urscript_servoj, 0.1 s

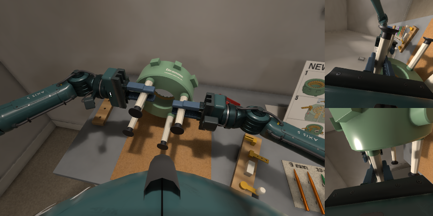R joints 30 53 -55 114 -31 26 -6, 405 -41 212, 21 98 0, 1 0 -100, 20. L joints 54 45 -67 95 -24 57 -3, 422 32 250, -21 -98 0, 0 0 -100, 20. Torso joints 410. Base. Head 0 49. Camera 108 0 552, 66 0 -75, 0 -100 0
servoj([0.5300, 0.9285, -0.9658, 1.9973, -0.5425, 0.4608, -0.1045]) # right
rq_move(208) # right
servoj([0.9378, 0.7866, -1.1754, 1.6561, -0.4140, 0.9903, -0.0474]) # left
rq_move(208) # left
set_torso([0.410])
set_base([0.000, 0.000, 0.0000])
set_head([-0.0014, 0.8537])

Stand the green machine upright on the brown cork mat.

servoj([0.4768, 0.8856, -0.9053, 1.9701, -0.6677, 0.5602, -0.3889]) # right
rq_move(255) # right
servoj([0.8588, 0.7912, -1.1109, 1.6763, -0.4858, 1.0725, -0.3913]) # left
rq_move(254) # left
